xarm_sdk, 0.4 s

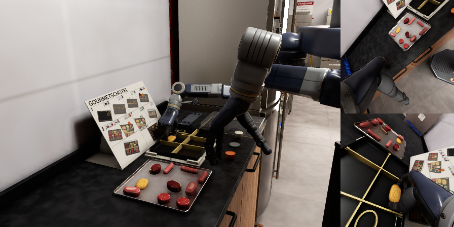R 504 -419 27, 1 2 -100, 57 82 2, 36, tips 16 10 124, 14 76 125, 6 45 62, -10 42 56, -22 42 51. L 380 232 262, -30 22 -93, -76 53 37, 96, tips 15 12 123, 21 -106 124, 4 -106 125, -13 -107 122, -28 -104 102. Base. Camera 567 792 549, -5 -95 -31, -100 6 -3
right.set_servo_cartesian([504.1, -418.9, 26.9, 178.7, -0.1, 144.9])
right.set_gripper_position(315)
right.move_thumb(15.7, 10.0, 124.3)
right.move_index(14.4, 76.4, 125.3)
right.move_middle(6.1, 44.7, 62.4)
right.move_ring(-10.2, 42.4, 56.1)
right.move_little(-21.9, 41.7, 51.2)
left.set_servo_cartesian([380.3, 231.6, 262.3, 158.0, 0.4, -125.1])
left.set_gripper_position(850)
left.move_thumb(15.1, 12.0, 123.1)
left.move_index(21.1, -105.7, 124.2)
left.move_middle(4.0, -106.2, 125.3)
left.move_ring(-12.5, -106.9, 121.5)
left.move_little(-28.1, -104.4, 102.2)
base.move(0.0, 0.0, 0.0)

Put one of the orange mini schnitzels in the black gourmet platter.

right.set_servo_cartesian([504.0, -419.0, 25.3, 178.5, -0.1, 145.0])
right.set_gripper_position(341)
right.move_thumb(15.7, 7.4, 124.3)
right.move_index(14.6, 79.0, 125.5)
right.move_middle(6.1, 44.7, 62.3)
right.move_ring(-10.6, 41.9, 56.6)
right.move_little(-21.2, 40.8, 51.9)
left.set_servo_cartesian([380.4, 231.3, 262.4, 158.0, 0.4, -125.1])
base.move(0.1, -0.1, 0.0)
